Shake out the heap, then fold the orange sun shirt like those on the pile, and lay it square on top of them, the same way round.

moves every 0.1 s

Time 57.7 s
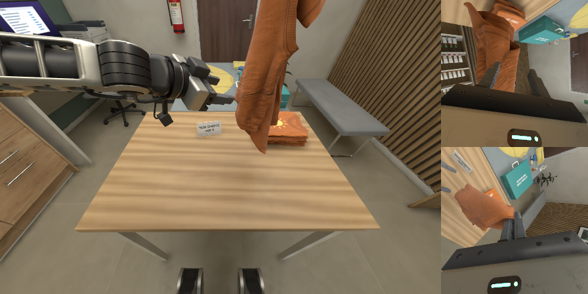C546 R531478342519570568518429568003e578474277 L505542342567542561448467579060e399510287 E500546

L495497495
L490492490
L484487484e484491481
L480486481e481491476
L479488481500500499500e480496475
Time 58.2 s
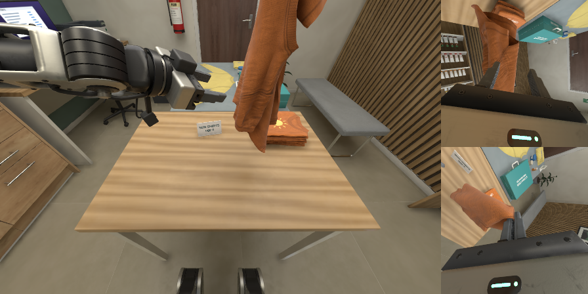C546 R531478342519570568519429568003e578474277 L498537335567542561448467579060e393507280 E500546

L481492484500501497500
L484496488500502492500
L486499491500503488500
L487500493500503485500
L489501494499504485500
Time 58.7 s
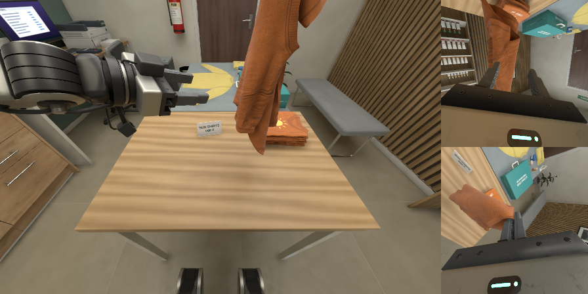C546 R531478342519570568518429568003e578474277 L489535329575530559446476581060e382516268 E500546

L490503495499504485500
L490506495500504485500
L492508495500503486500
L493509496500503487500
L496511498500503489500
